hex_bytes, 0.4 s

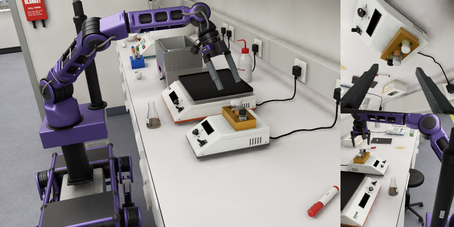R 160 403 1036, 33 86 -39, 75 1 66, 80. Camera 615, -4 44 90, 100 9 0

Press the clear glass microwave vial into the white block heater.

8047FC7DE800800800015
